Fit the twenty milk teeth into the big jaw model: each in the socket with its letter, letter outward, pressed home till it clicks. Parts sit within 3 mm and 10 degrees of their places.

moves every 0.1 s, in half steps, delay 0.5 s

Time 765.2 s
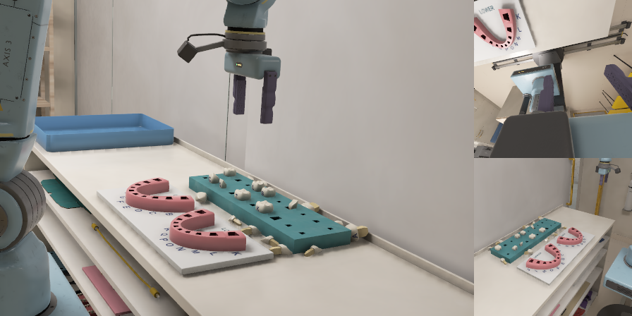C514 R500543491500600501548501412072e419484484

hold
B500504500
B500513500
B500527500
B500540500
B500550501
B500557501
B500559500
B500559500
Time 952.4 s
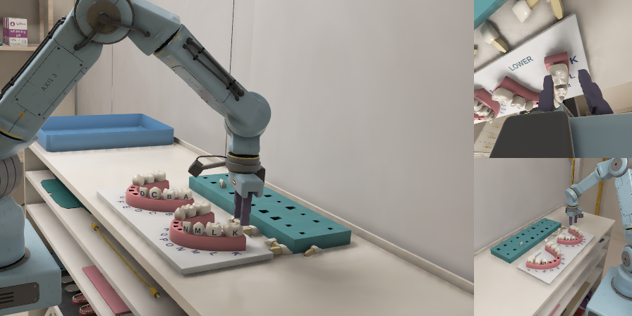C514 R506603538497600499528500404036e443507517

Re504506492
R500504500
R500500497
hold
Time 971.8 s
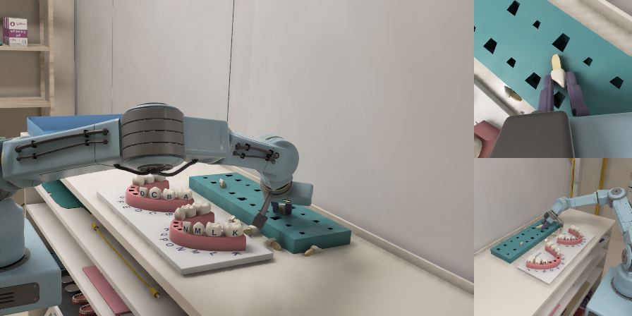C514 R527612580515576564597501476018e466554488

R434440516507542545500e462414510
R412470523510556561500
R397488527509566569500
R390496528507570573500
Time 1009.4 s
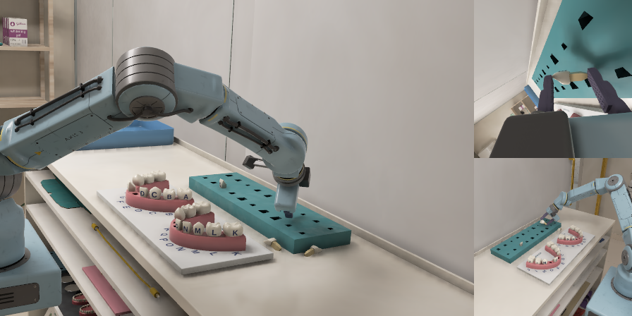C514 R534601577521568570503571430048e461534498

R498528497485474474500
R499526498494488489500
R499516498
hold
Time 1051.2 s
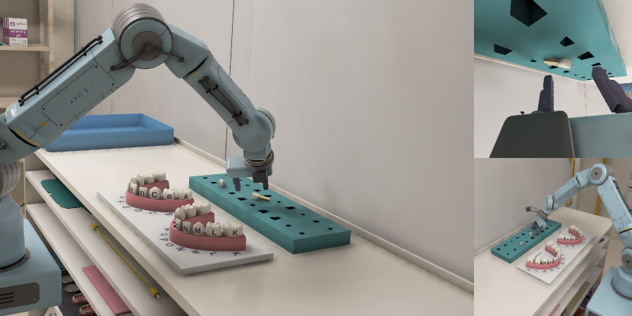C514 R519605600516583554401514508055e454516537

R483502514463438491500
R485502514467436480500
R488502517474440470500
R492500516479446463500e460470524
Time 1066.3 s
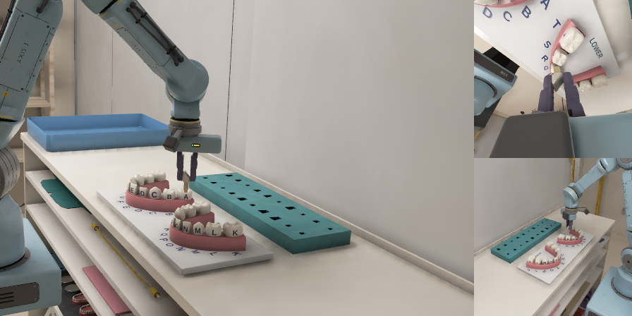C514 R472593556499600500600501496015e413489534

hold
hold
hold
hold
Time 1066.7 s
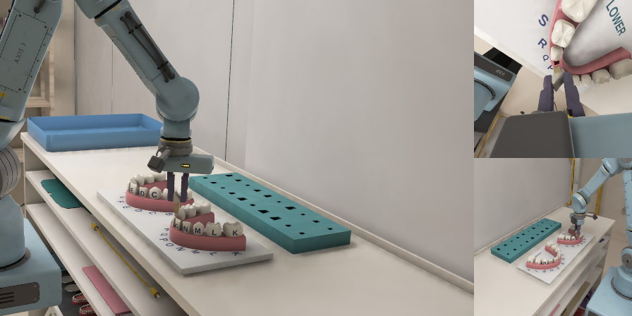C514 R470600548499600499599501490015e416490533

R501508502502500499500
R501516502
R501520502
R500520500
R500522500
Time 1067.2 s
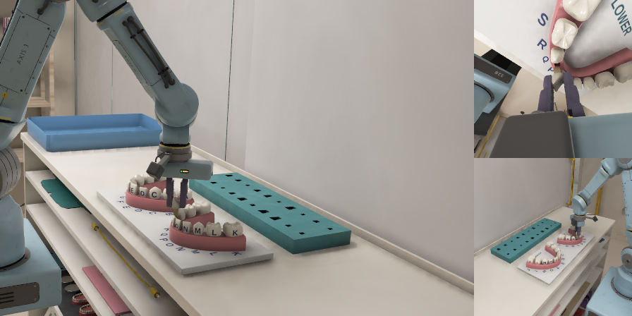C514 R469602547499600500599501490015e417490533

R500524500
R500524500
R500520500
R501518502
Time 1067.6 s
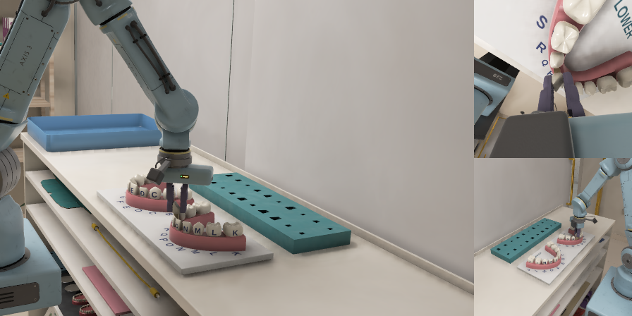C514 R470606548500600500599500490015e420492533

R501520502
hold
hold
R501512502
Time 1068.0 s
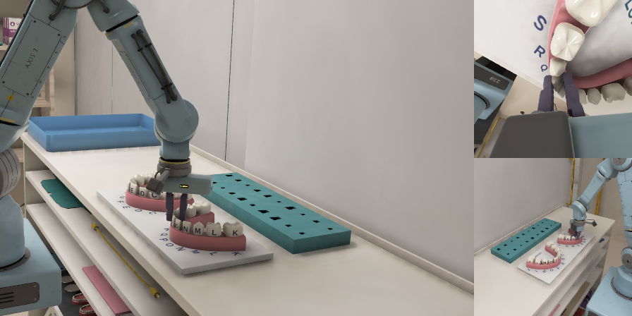C514 R469610547500600500599500490015e424493533

R501504502
R501500502
R501494502
hold
hold
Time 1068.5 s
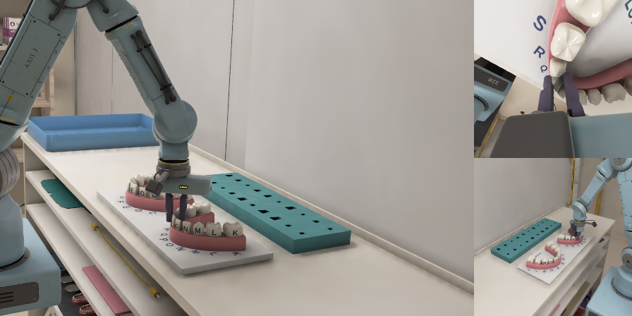C514 R469610547501600500599499489015e424493533

R501494502500498500517
hold
hold
hold
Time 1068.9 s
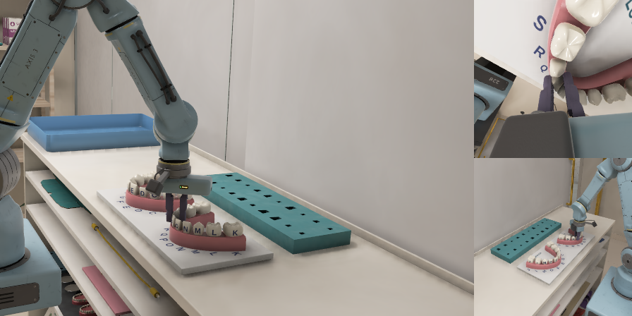C514 R469610547500600500599500489015e423493533

R502496499
R500480500
R500466500
R498462501
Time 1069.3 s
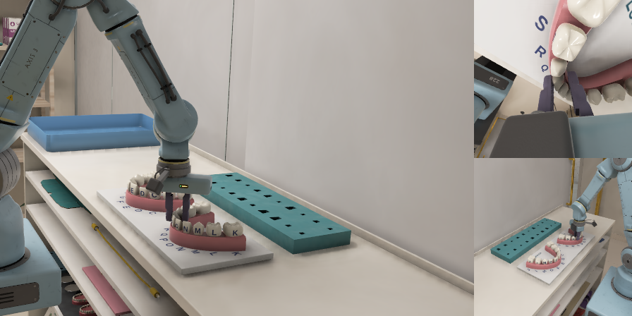C514 R469609548500600500600500490032e423493533

R497464500
R499446498
R502426499
R500414500
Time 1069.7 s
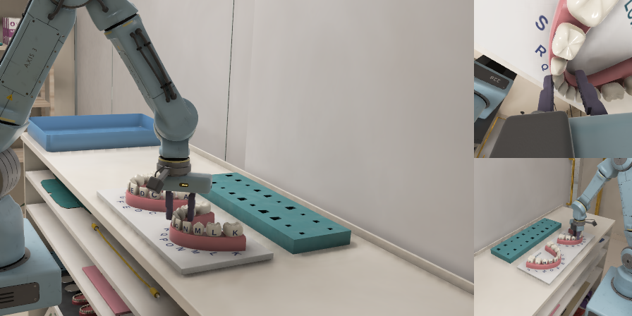C514 R469607548500600500600500490032e420491533

R500414500
R500426500
R500448500
R500474500
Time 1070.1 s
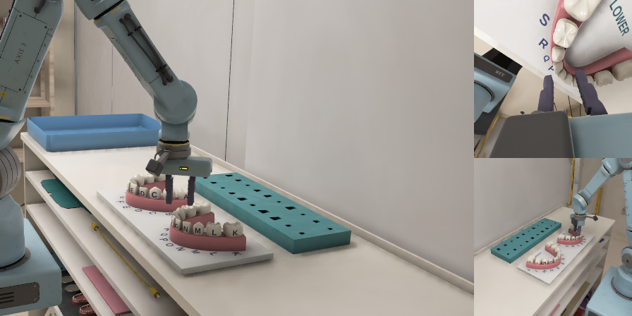C514 R469596548500600500600500490032e411488532

R499492498498502501500
R502500499
hold
hold
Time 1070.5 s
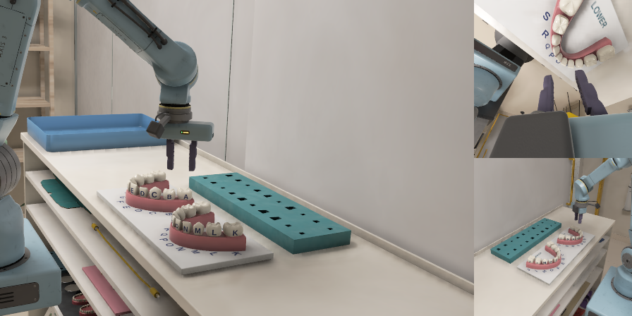C514 R469581548500600500600500490032e402486533

hold
hold
hold
hold
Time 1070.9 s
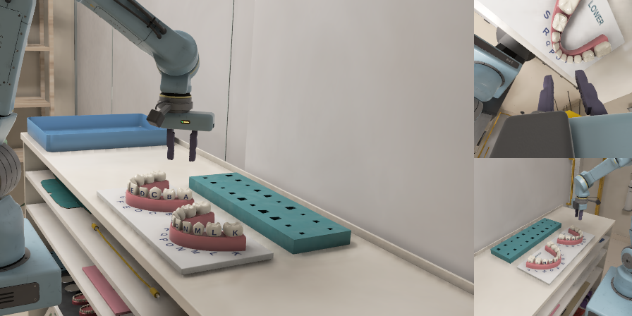C514 R469577548500600500599500490032e400485533

hold
hold
hold
hold
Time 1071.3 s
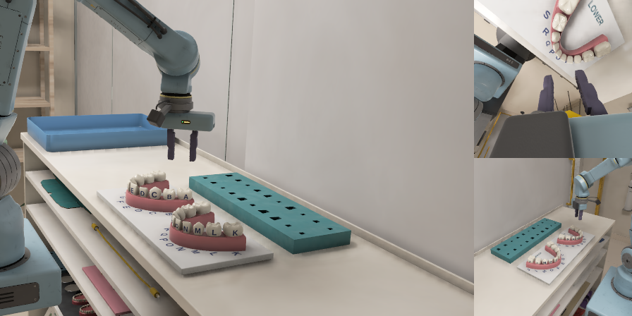C514 R469577548500600500599500490032e400485533

hold
hold
hold
hold
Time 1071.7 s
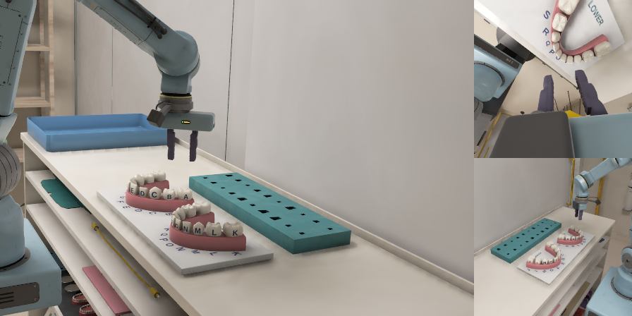C514 R469577548500600500599500490032e400485533

done
